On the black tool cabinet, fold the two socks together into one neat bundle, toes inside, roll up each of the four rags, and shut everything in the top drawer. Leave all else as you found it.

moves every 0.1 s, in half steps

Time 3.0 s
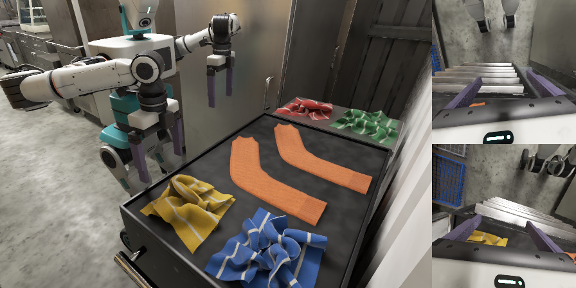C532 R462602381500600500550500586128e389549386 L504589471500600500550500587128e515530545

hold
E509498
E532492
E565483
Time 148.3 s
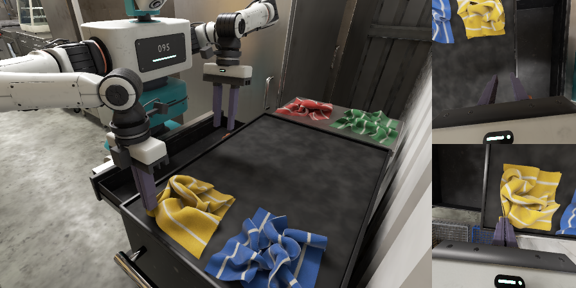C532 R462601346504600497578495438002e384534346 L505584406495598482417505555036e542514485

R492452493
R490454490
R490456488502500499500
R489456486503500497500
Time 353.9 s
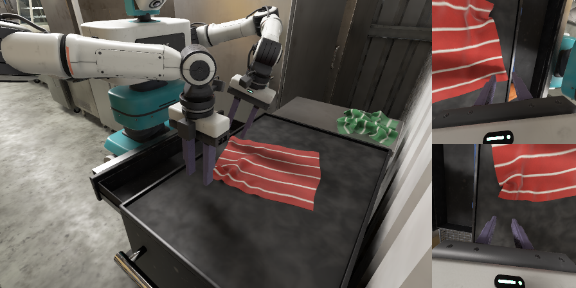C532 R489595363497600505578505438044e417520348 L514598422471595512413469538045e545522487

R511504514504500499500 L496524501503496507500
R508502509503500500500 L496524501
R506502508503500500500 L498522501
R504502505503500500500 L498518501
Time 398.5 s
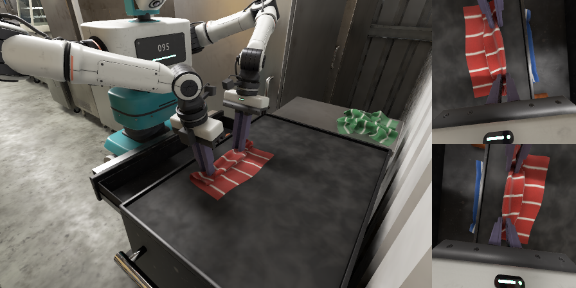C532 R494605380515598515578497438011e414519348 L517605408489598482423503564011e543514488

R508504494500500503494 L511506494502500499494
R508504494 L508504494
R505502493 L505504496
hold
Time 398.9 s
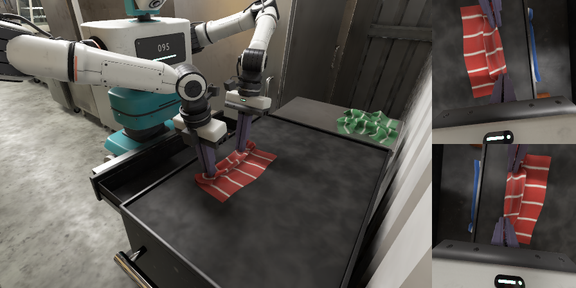C532 R495605379514598515578498438004e416520348 L518605407490598483423503564003e543514487

R500504497500500500490
R499504498
hold
hold
L503506500
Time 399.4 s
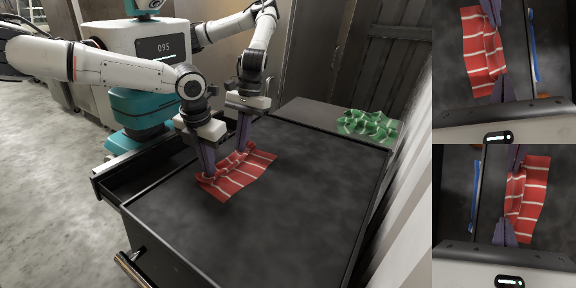C532 R495605379515598515578498438003e415520348 L518605407490598483423503564003e543514487

hold
hold
hold
R496502501503500503500 L495500504504498505500
R491500505505500506500 L489494509506498508500
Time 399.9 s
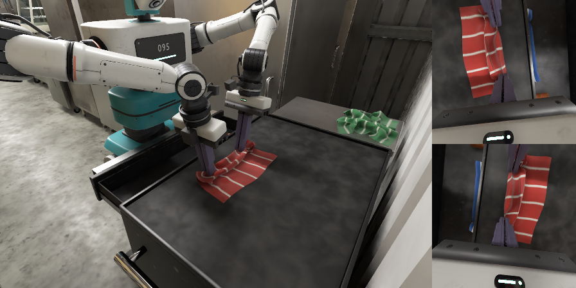C532 R494604379513598516578499438002e415520348 L517605408488598484422500563003e543515487

R485498510508500509500 L483488514506498511500
R481492515510500512500 L481482518508498514500
R481488515514500517500 L483482517514498517500
R483486514518500522500 L483482514518498522500
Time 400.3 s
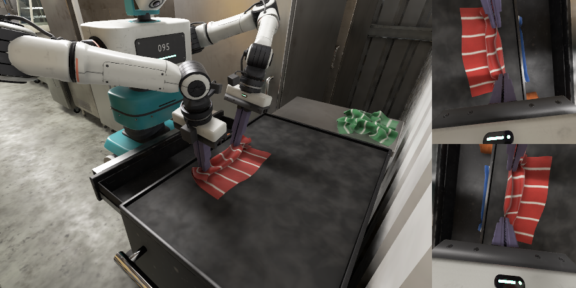C532 R491602382503597525578513438002e417520348 L513601411477597492422486561003e544516488

R484484513519500523500 L483484514520500525500
R483482514520500525500 L483484514520500525500
R481484515518500526500 L483484514520500525500
R481486515520500525500 L483486514519500523500
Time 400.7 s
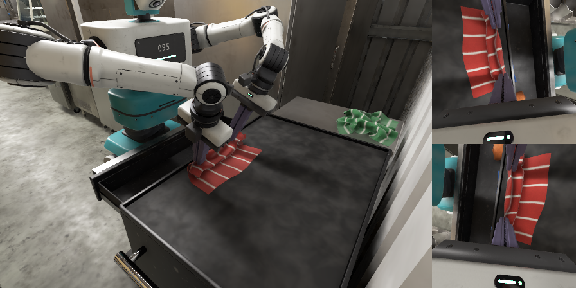C532 R487599385485591538573537442002e423522349 L510598414458591506427463557003e544521484

R481488515519500523500 L481490515519500523500
R480490516519500523500 L480490516522500524500
R478492518520500525500 L478490518520502525500
R477492519520500525500e529516507 L477492519519502523500
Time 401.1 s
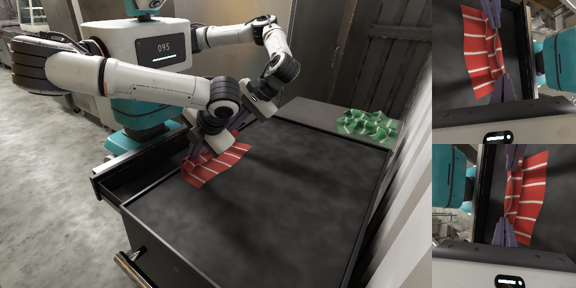C532 R482596389469580552564558449002e429526350 L505596418442580519436442551002e543527479

R475496520518500522500e519514505 L475496520518500522500
R473500521515500519500e512514503 L473500521516500520500
R471502521514500517500e504518499 L472504523513500516500
R473504521510498512500e502512499 L472506523512500511500
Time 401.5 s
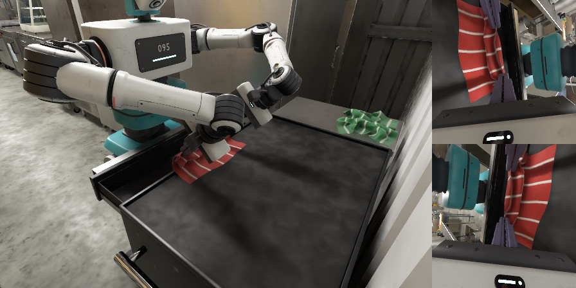C532 R476596393459569560555571456002e432529351 L499596422432568527445429544002e543533477

R475508520506500508500e493512495 L475508520509500508500
R478512518505500506500e495508497 L480512516505500506500
R488518510e495512497 L488516510
R494520505e499510498 L492520506
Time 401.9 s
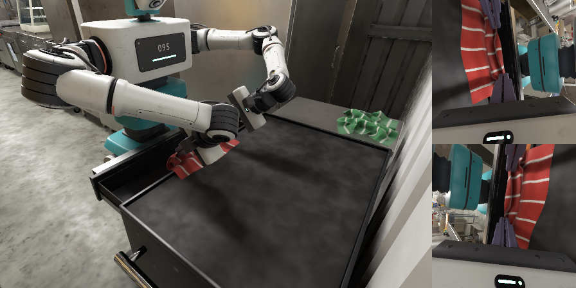C532 R472599397456565562552574458002e431532350 L495599425430565529448425541002e543536478

R497520503 L497520503
R502516499 L502516499
L503508497
hold
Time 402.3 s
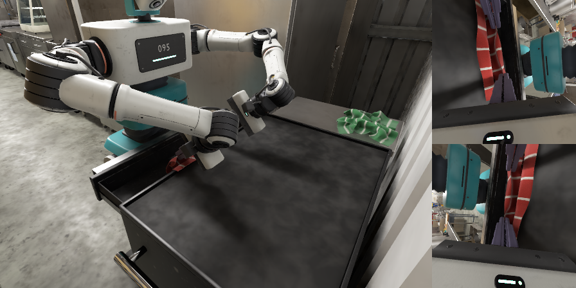C532 R472602397456565562552574458002e431533350 L495601425430565529448425541002e543537478

R500500500
hold
hold
hold
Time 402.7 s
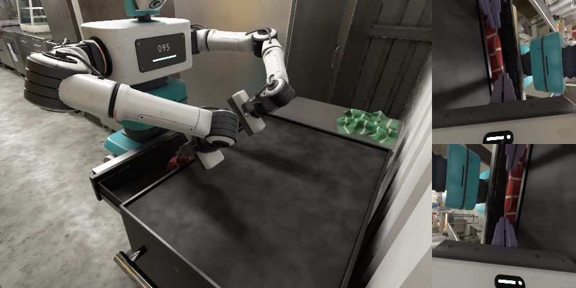C532 R472602397456565562552574458002e431533350 L495601425430565529448425541002e543537478

hold
hold
hold
hold
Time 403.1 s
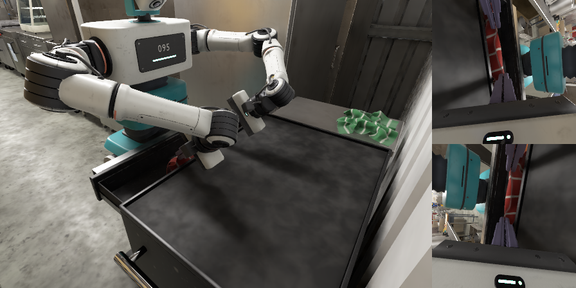C532 R472602397456565562552574458002e431533350 L495601425430565529448425541002e543537478

hold
hold
hold
hold
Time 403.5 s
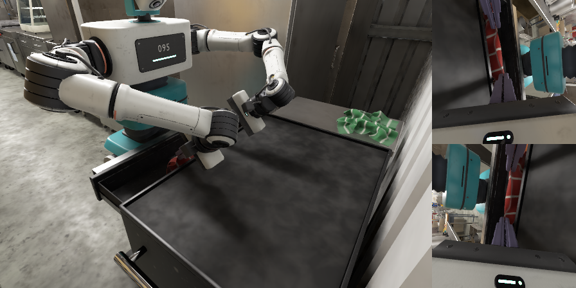C532 R472602397456565562552574458002e431533350 L495601425430565529448425541002e543537478

hold
hold
hold
hold
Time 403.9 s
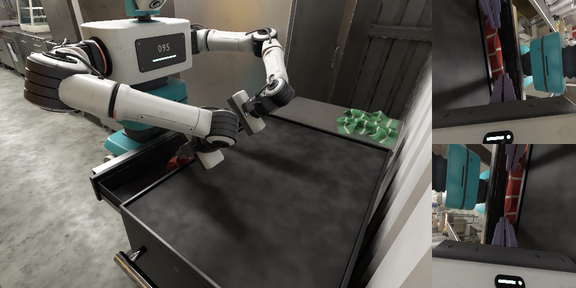C532 R472602397456565562552574458002e431533350 L495601425430565529448425541002e543537478

hold
hold
R503500497 L503500497
R506500495 L506500495
R508498494 L508500494
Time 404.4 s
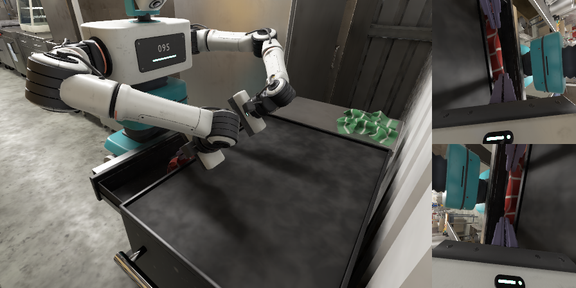C532 R473602396456565562552574458002e432533350 L496601425430565529448425541002e543538478

R509496492 L509498492
R509494492 L509494492
R508492494 L508492494
R506488495 L506490495e496488495
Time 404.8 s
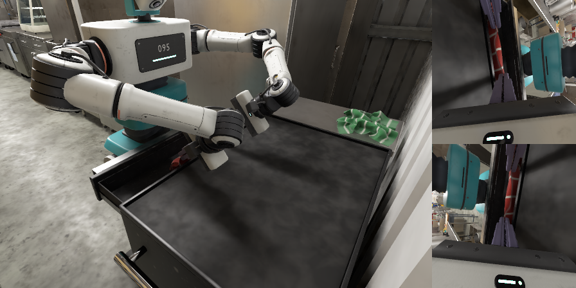C532 R475601395456565562552574458002e433533351 L497601423430565529448425541002e542538476

R505486496 L505488496
R503486497 L505486496
R502488499 L504486499
R502488499 L503488500
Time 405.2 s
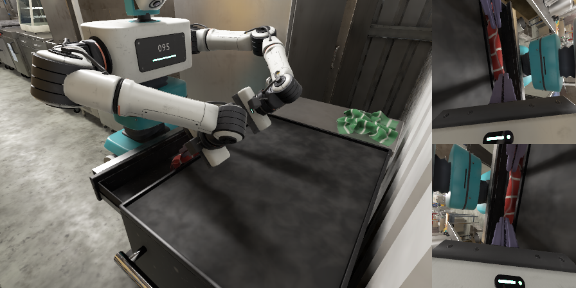C532 R476598394456566561552574458002e433532351 L499597422430565529448425541002e542535476

R500490500 L500492500
hold
hold
hold
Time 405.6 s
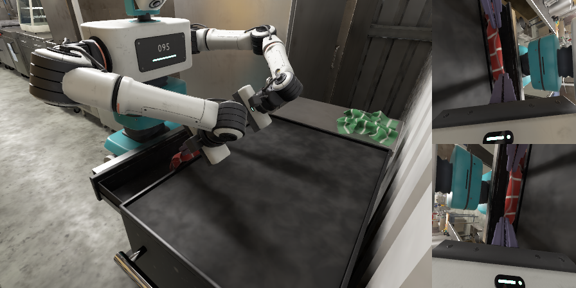C532 R476597394456566562552574458002e433531351 L499596422430565529448425541002e542535476

hold
hold
R498490501499500498500 L497490503497500497500
R495478504496500495500 L495478504496500495500
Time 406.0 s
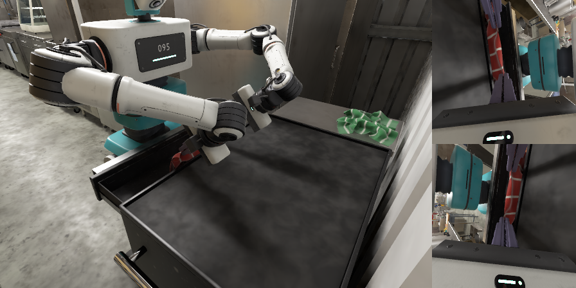C532 R476596394456566561553574458002e433531351 L498596423430566529447426542002e542534477

R494466505494500492500 L495466504494500492500
R495460504492500491500 L495458504492500491500
R497456500492500491500 L497456503492500491500
R500456500492500491500 L501456502491500489500
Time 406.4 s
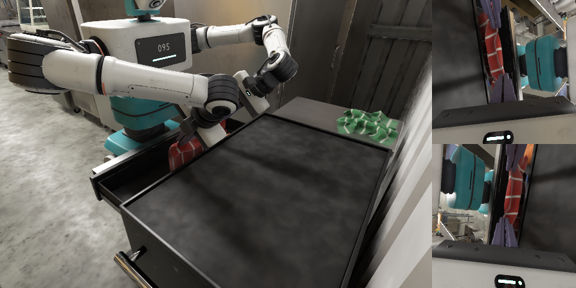C532 R475587395461572557558568454002e427525350 L497587423435572525442432545002e543527481

R503454497491500489500 L506454498491500489500
R506452495490500488500e481460505 L506452495490500488500
R509454492490500488500 L509454492490500488500
R512460490490500488500 L512460490490500488500e490460510
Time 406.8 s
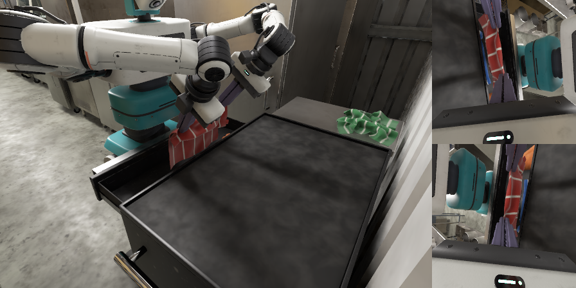C532 R476577394469579552563558449002e423517351 L499577422442579519436442550002e543518484

R516472487490500488500 L516474487490500488500
R519484482490500488500 L519484485490500488500
R527490479490500488500 L527488479491500489500
R533492474488500489500 L534492472491500489500
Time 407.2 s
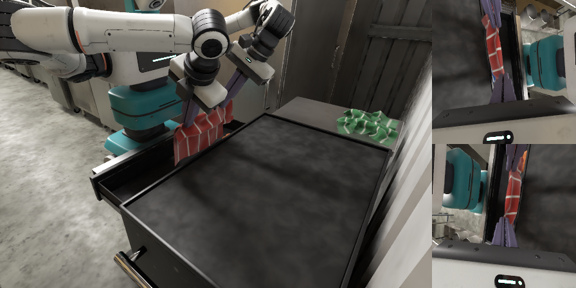C532 R480573391476585547568549446002e422514351 L502573420449585513432451554002e541513485

R537494470488500489500 L537494470491502489500
R539496469491500489500 L540496470490500488500
R537498470491500489500 L537498470491500489500
R533500471491500489500 L534500472491500489500
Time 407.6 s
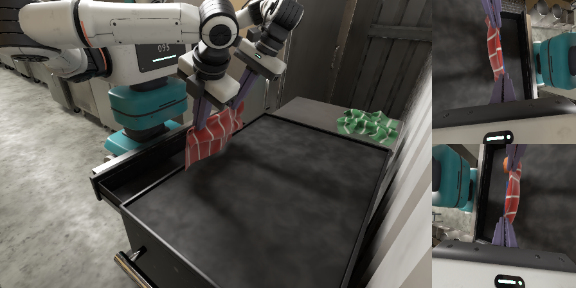C532 R489572384484590539572538442002e425513353 L512571412457590507428461557002e540512483

R533502471491500489500 L534504472494500489500
R534504472492500491500e513494507 L534504472492500491500
R534506472492500491500 L533508474492500491500
R533506474492500491500 L534508475492500491500
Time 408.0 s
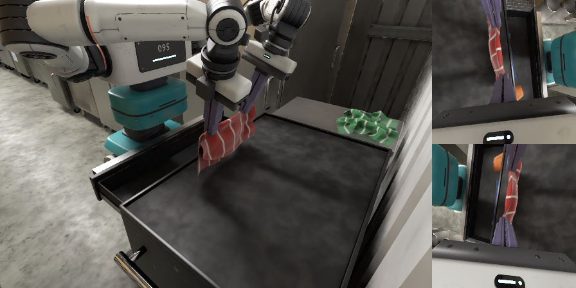C532 R496572377490593534575530440002e428512354 L519572406464593502425470559002e538512480

R527506479494500492500 L527506479494500492500
R520506484495500494500 L520506484495500494500
R511504491 L511504491
hold
